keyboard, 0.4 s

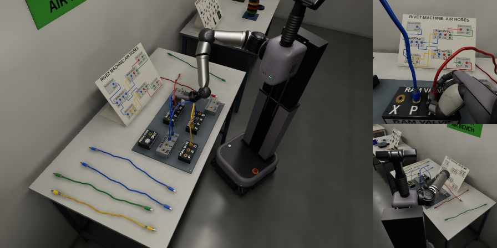R -27 1058 1027, -52 70 -49, -70 -2 71, 2, tips 16 29 90, 16 49 92, 6 38 53, -8 36 46. Base. Camera 1118, 3 76 65, 100 -4 0

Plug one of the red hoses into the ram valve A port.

> d1 f7 w2 e16 x2
